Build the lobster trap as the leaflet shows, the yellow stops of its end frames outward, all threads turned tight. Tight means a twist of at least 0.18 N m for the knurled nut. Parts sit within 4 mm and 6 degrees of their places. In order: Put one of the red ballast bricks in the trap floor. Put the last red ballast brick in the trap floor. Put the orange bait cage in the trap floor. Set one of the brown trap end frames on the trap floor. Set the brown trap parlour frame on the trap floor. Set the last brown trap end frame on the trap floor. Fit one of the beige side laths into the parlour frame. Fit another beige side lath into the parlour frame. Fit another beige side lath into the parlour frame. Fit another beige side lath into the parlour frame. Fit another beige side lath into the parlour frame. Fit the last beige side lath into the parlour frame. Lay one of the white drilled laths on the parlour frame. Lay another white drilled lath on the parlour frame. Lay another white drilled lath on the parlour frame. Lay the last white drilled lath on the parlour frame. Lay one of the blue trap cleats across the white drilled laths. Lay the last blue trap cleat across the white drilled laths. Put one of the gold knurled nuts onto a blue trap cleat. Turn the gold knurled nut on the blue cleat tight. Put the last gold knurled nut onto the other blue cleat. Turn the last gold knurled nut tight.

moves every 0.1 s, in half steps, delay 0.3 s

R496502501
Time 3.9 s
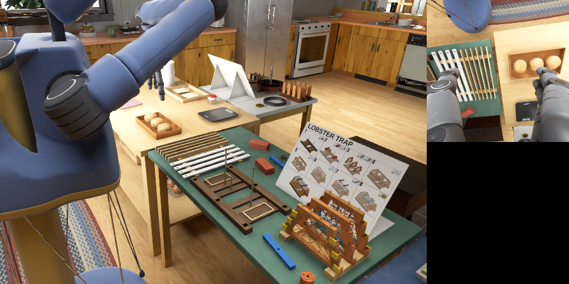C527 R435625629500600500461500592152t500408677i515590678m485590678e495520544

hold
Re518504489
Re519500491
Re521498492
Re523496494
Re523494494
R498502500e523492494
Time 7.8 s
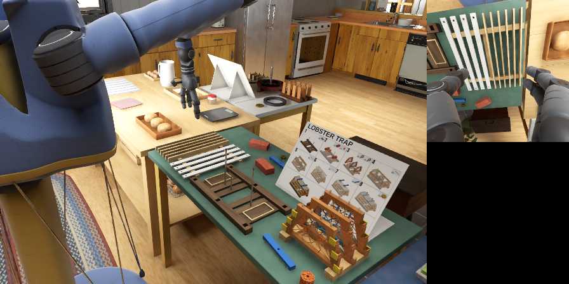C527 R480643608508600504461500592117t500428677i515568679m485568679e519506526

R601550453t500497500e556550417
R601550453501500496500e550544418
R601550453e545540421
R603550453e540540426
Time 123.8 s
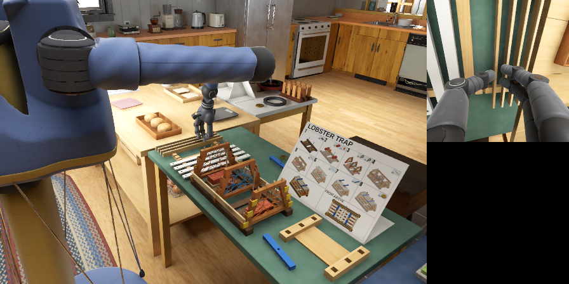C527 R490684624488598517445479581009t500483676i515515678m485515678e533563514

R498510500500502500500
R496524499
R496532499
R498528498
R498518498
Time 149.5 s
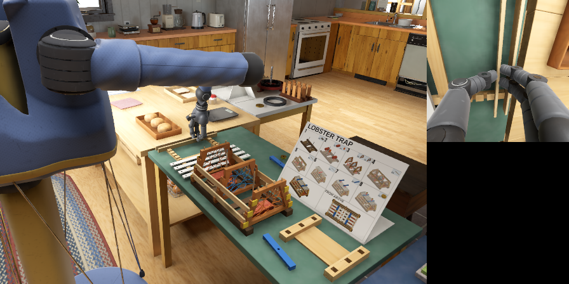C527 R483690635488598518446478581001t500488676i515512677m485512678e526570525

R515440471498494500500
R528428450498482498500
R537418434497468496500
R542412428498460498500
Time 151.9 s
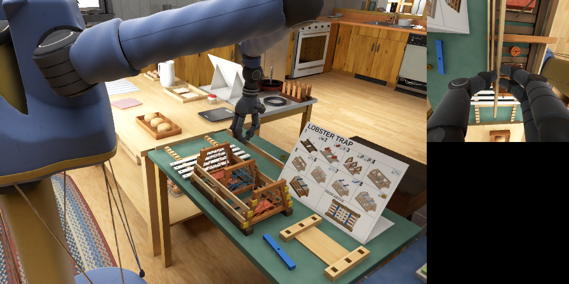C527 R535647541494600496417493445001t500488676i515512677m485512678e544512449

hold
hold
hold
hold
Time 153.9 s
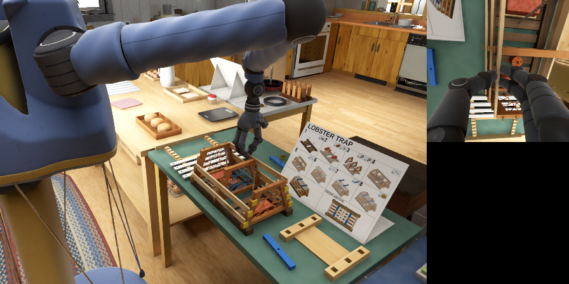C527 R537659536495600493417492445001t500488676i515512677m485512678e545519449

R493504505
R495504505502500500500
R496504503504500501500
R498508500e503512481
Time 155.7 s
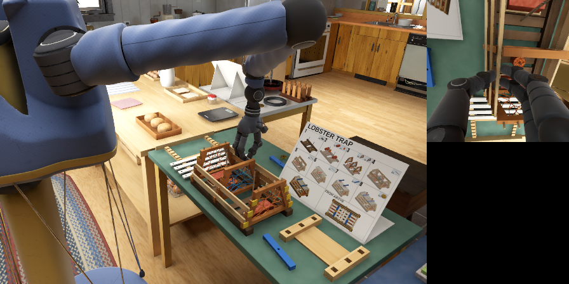C527 R537663536494600495417493445005t500486676i515514678m485514678e546522448

Rt500498501
Rm500501500
hold
Rt500499500
hold
R495488505t500502500i500499500m500499500
R492468510t500506498i500496499m500496499
R481450530t500502500i500498500m500499500
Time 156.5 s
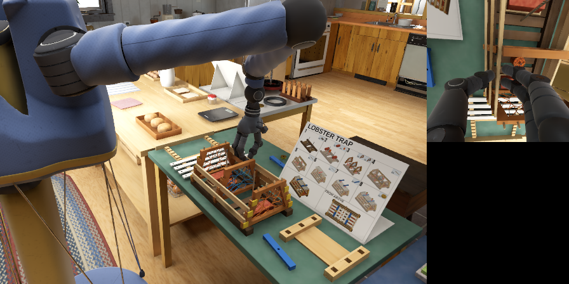C527 R537663536494600495417493445013t500482677i515517678m485517678e546522449

R466444559t500505498i500495498m500496499
R452444584t500498501i500500501m500500501e493478564
R444444597i500501501e491476575
R441456604i500502501e490488581
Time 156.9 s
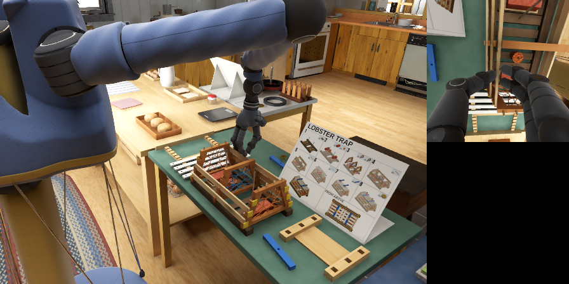C527 R535655541494600495417493445007t500485676i515515678m485515677e545518450

R438484607e491510589
R437514605500508502500e494534590
R441534600500524502500e496552582
R445544593501542504500
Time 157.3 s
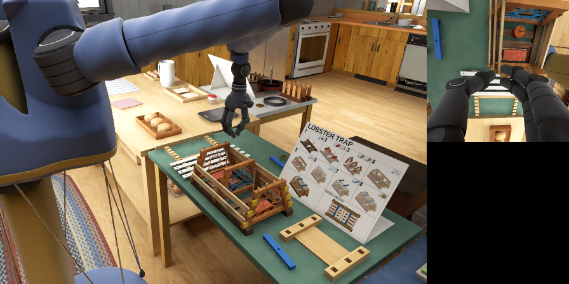C527 R524646561495600495417493445009t500484676i515515678m485515678e543512468

R447548591501558506500
R449546590501566506500
R447546589501568504500e497584549
R446546587501568504500e492582548
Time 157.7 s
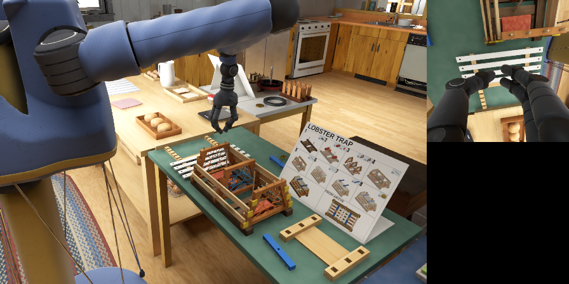C527 R512653582491600496407490464009t500484677i515515678m485515678e540520489

R447546589501568506500e493584540
R449548588503568506500e494586534
R449548588505568505500
R448546586505568503500
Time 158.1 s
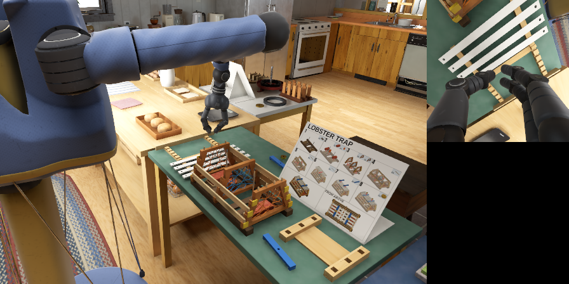C527 R501662601486599501402486513009t500484677i515515678m485515678e538536503

R446546587505568503500
R447546589507562503500e476580537
R447548589507552503500e471570542
R453542579504536501500
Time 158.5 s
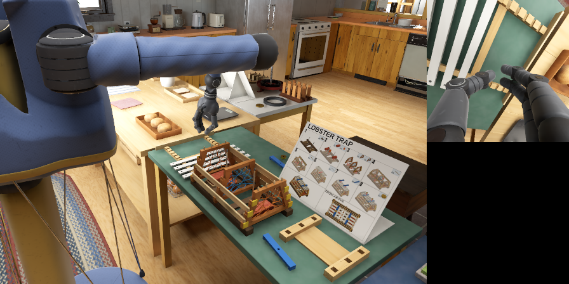C527 R491672620485598509421482558009t500484677i515515678m485515678e534553514

R463532564502520500500
R477520541
R489510518
hold
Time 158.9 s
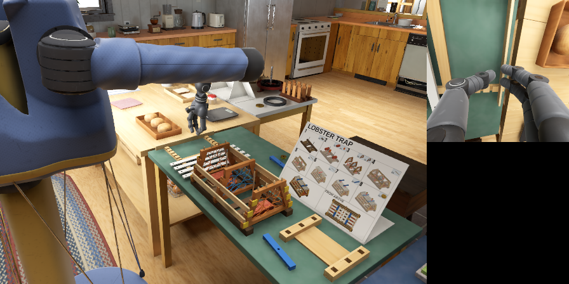C527 R480681637487598516445479581009t500484677i515515678m485515678e526566526

hold
hold
hold
hold
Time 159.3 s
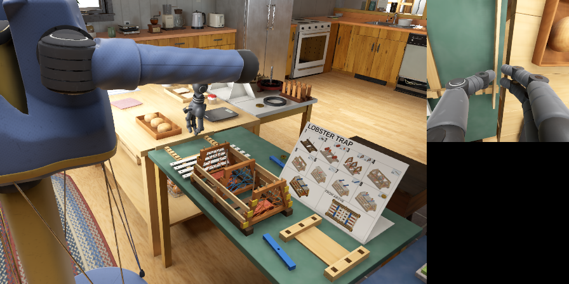C527 R479683641487598517446479581009t500484677i515515678m485515678e523569531

hold
R498502498
hold
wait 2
R498516500
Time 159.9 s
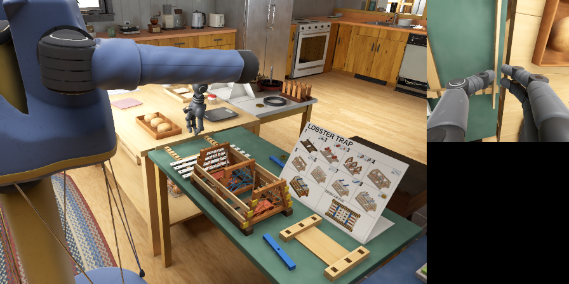C527 R479683641487598517446479581009t500484677i515515678m485515678e523569530

R500532498502500500500
R500534498
R500524498
R498512500
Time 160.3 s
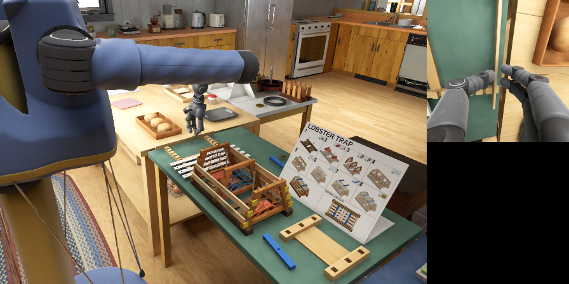C527 R479685641488598517446479581009t500484677i515515678m485515678e523570530

hold
hold
Rt500505500i500495500m500494500
hold
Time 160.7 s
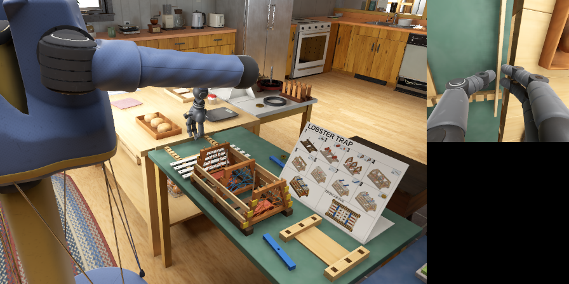C527 R479690640487598518446478581009t500484677i515515678m485515678e523574529

Rt500505500i500494500m500494500
Rt500504498i500496498m500496498
R498502500t500514493i500490495m500489494
Rt500522488i500483491m500483491
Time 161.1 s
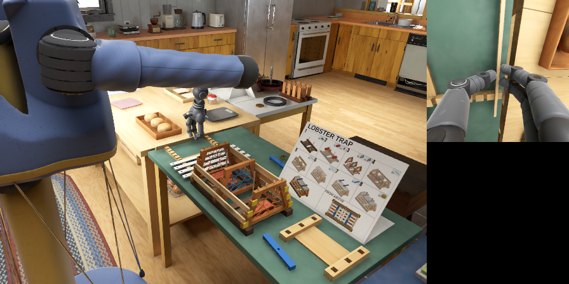C527 R479690640487598518446478581004t500486677i515513679m485512679e523574529

Rt500524487i500482491m500481491
hold
Ri500482492
hold
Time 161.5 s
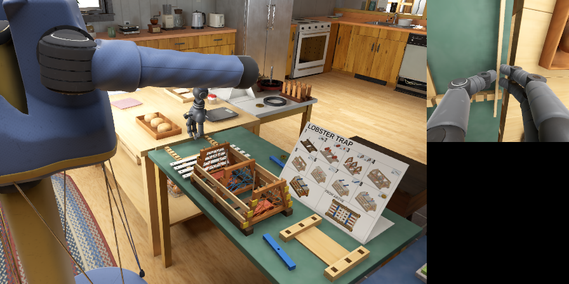C527 R479690640487598518446478581001t500487676i515511678m485511678e523574529

hold
R498486498
R499470494
R503454481e522470476
R506448462498494498500
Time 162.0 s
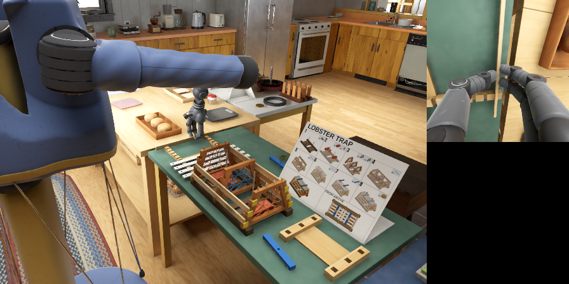C527 R479690640487598518446478581001t500488676i515511678m485511678e523574529

R513438435498480498500
R517434414498466498500
R519430403498458498500
R519430403496456499500e543430423
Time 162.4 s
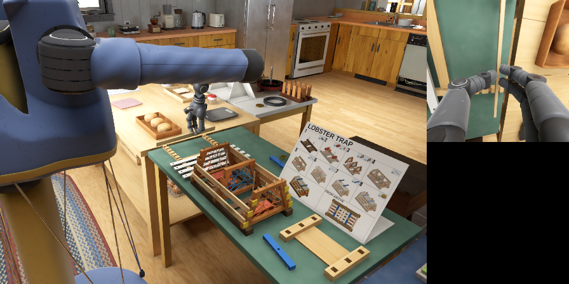C527 R480680634488598517443479579001t500488676i515511678m485511678e526567526

R517430403493456497500
R517430403493456497500
R515432404496458499500
R519428403496458499500
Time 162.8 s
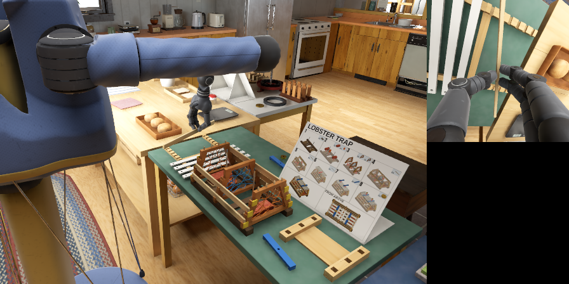C527 R485665614486598512422481559001t500488676i515511678m485511678e535554511

R519430401495456497500e520430417
R517432401493456497500e517428414
R519442399495454497500e516440406
R520452395495452497500e515452402
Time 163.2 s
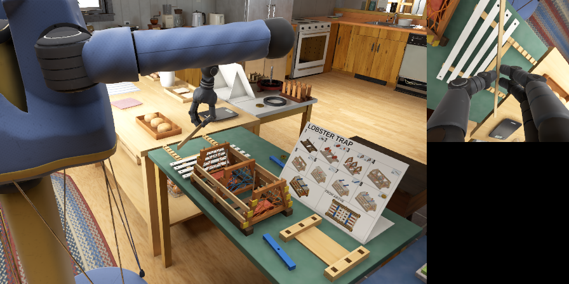C527 R489650593485599506407484533001t500488676i515511678m485511678e541539496

R520474387495450497500e514466398
R522492382497448496500e513478392
R521502380497448496500e512484386
R521502380497448496500e506486387
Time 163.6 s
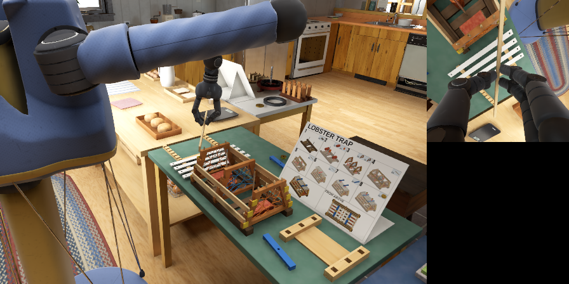C527 R494639570488599500401488501001t500488676i515511678m485511678e544524479

R522500382499448496500e503488378
R522502382499450496500e498486374
R520516383497466496500e490474384
R519532391498484498500e490492384
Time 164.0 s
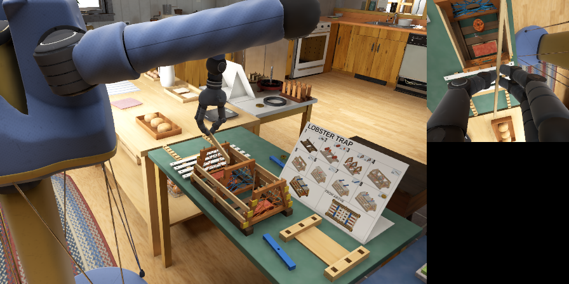C527 R499639544491600496407491464001t500488676i515511678m485511678e545518459

R516548418498494498500e498526407
R511562445e506552432
R504564475e509554462
R499554492e508548478
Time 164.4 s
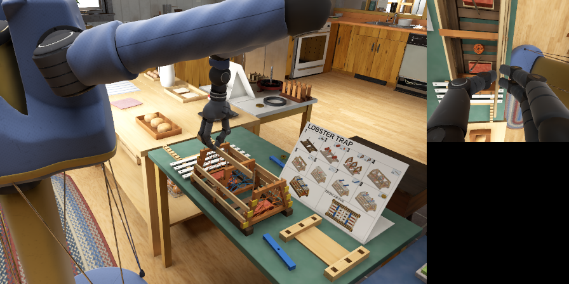C527 R504644520494600495417492445001t500488676i515511678m485511678e543513437

R494530503e505532485
Re501518482
hold
hold
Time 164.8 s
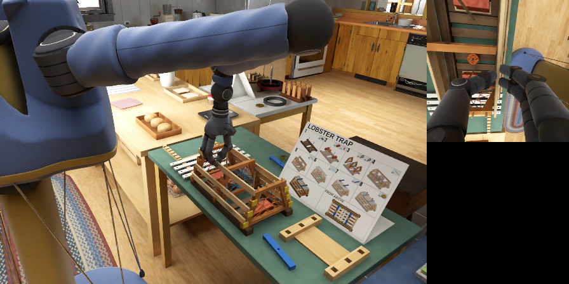C527 R506655515494600495417492445001t500488676i515511678m485511678e545522432

hold
R498500502
hold
hold
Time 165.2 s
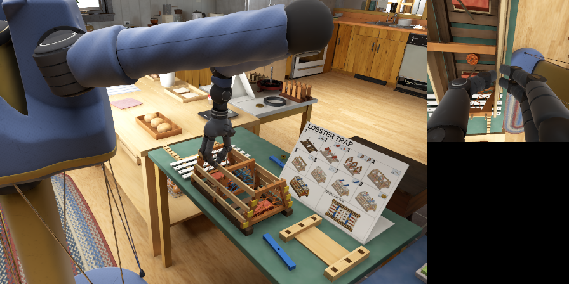C527 R505656515495600495417492445001t500488676i515511678m485511678e545523433

hold
hold
R496498503
hold
R496498503
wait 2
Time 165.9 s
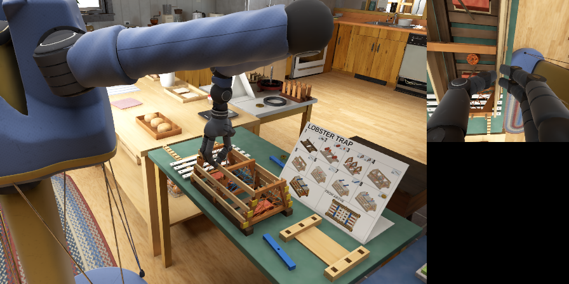C527 R505656515494600495417492445001t500488676i515511678m485511678e545523433

R499506504
R499514504498500498500
R499514504
R498512502
R496508503
R496508503
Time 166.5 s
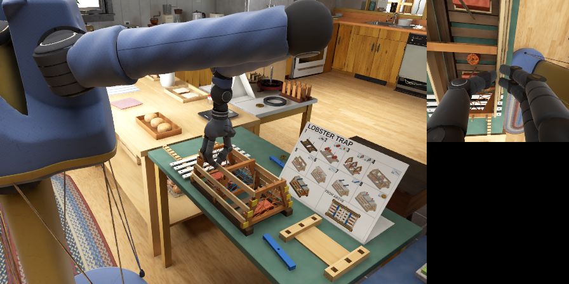C527 R506658515495600494417492445001t500488676i515511678m485511678e545524434

R495504505
R495504505
R495502505502500500500
R496504501504500501500
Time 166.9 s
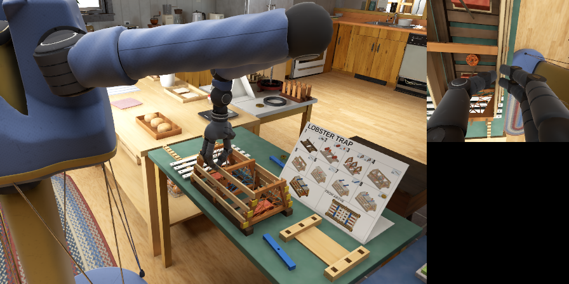C527 R506660516495600494417492445001t500488676i515511678m485511678e546525435

R498510498
R498514498
R496510501
hold
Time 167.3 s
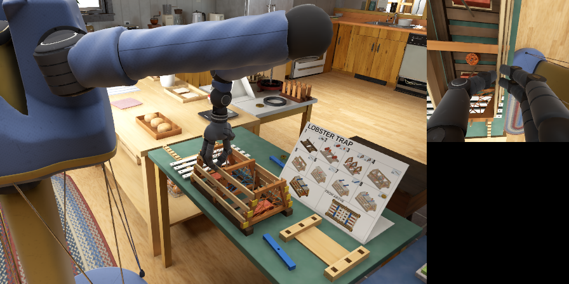C527 R505661516495600495417493445001t500488676i515511678m485511678e546527434

hold
hold
hold
Rt500512495i500490496m500490496
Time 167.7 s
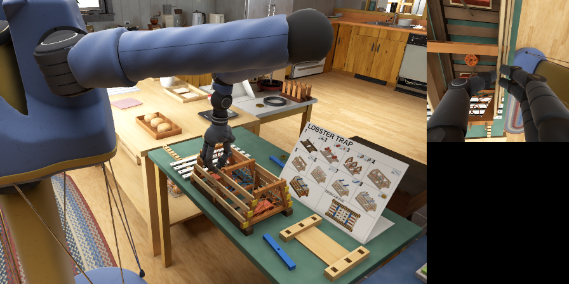C527 R505663516494600496417493445001t500488676i515511678m485511678e546528433

Rt500501500i500499500m500499500
Rt500499500i500501500m500501500
Rt500498500i500503500m500503500
Rt500497499i500504499m500504499
Ri500503500
Rt500498500m500502500
Rt500498500i500502500m500502500
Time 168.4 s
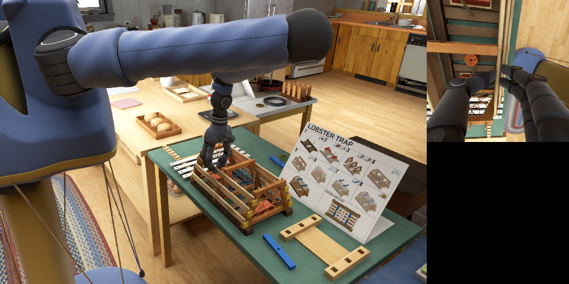C527 R505663516494600496417493445005t500485677i515513678m485513678e546528433

Rt500498501
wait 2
R496486503
R496474503e495486472
R497470507e494484479
